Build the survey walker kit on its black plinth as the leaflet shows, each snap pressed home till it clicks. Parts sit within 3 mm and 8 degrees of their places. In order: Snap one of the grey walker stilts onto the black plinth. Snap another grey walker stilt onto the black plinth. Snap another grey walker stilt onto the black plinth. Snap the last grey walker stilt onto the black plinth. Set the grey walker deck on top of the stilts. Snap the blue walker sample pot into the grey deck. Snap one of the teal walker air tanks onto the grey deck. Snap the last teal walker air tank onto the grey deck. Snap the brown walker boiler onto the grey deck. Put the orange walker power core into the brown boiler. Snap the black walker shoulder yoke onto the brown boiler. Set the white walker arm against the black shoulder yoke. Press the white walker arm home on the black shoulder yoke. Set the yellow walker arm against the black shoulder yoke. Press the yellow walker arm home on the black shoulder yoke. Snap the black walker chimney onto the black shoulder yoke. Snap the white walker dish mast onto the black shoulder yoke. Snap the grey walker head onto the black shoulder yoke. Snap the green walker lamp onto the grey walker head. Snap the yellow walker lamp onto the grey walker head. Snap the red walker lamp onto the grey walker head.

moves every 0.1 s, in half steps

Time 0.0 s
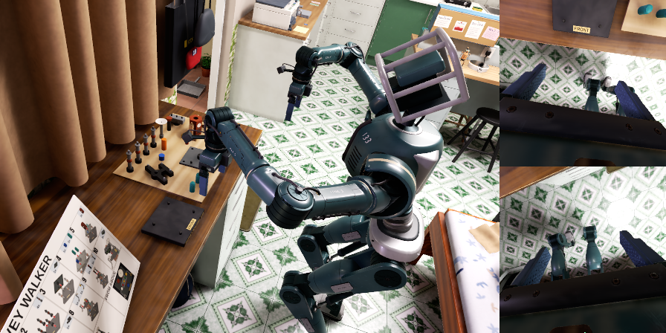C538 R567665544501600500537500593110e620621595 L500679449500600500537500593110e544635389

hold
R500494500 L500494500
R500480500e500482500 L500480500e500482500
R500464500e500464500 L500464500e500464500
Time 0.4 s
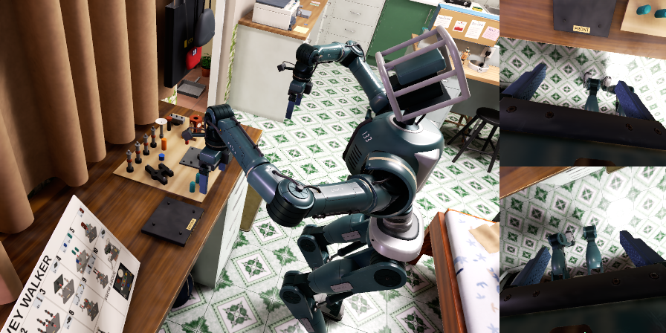C538 R566661544501600500537500593110e620619595 L500675449500600500537500593110e544634389

R500454500e500454500 L500452500e500454500
R500452500e500454500 L500450500e500454500
R500452500e500454500 L500452500e500454500
R500460500e500458500 L500462500e500458500
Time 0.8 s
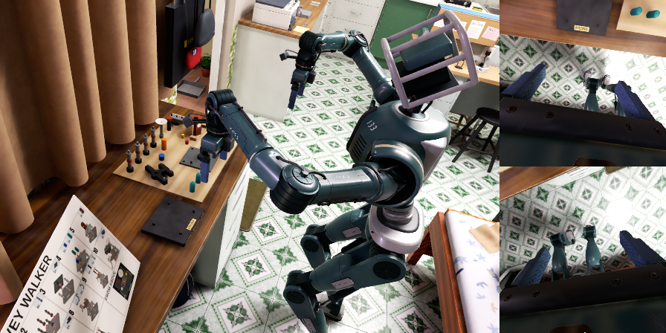C538 R567651544501600500537500593110e620609595 L500665449500600500537500593110e544624390

R500478500e499470502 L500478500e501470498
R500494500
hold
hold
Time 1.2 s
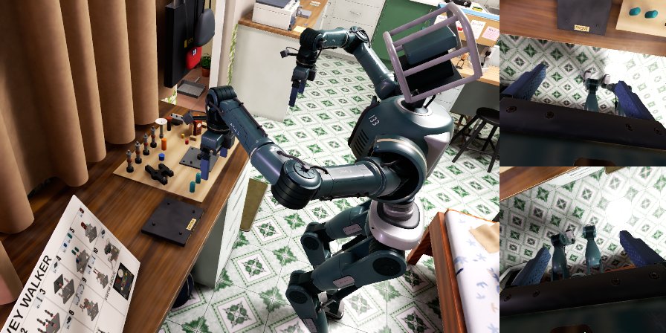C538 R567650544501600500537500593110e620606596 L500663449500600500537500593110e544620389

hold
hold
B501500503
B505500511
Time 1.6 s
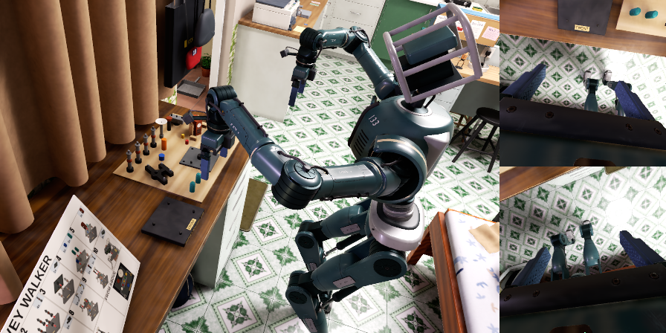C538 R566650544501600500537500593110e619606596 L500663448500600500536500593110e544620389

B510501522
B516502534
B521503545
B526504554
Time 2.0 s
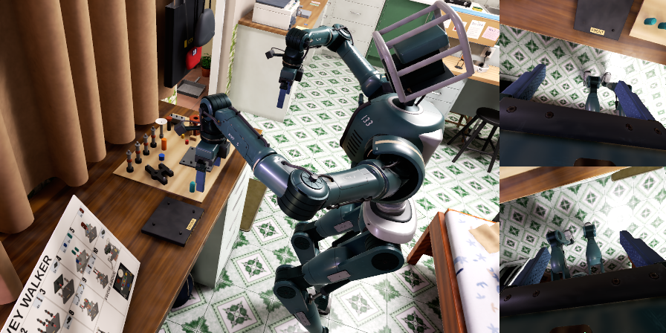C538 R551650536501600500526500597110e602606594 L497663434499600500526500597110e547620382

B529504562
B531504569
B534505575
B536506577
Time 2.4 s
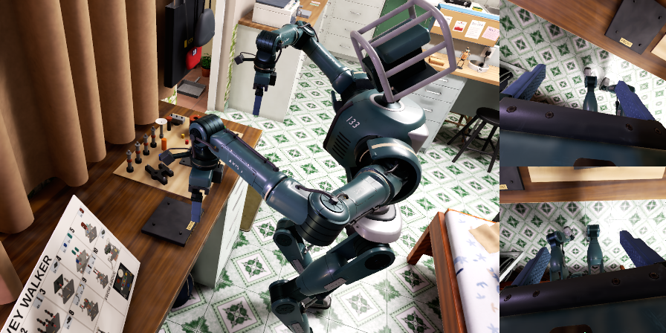C538 R526650518501600500505500600110e565606586 L495663407499600500505500600110e554620366

B536506578
B536506578
B534505575
B532505571
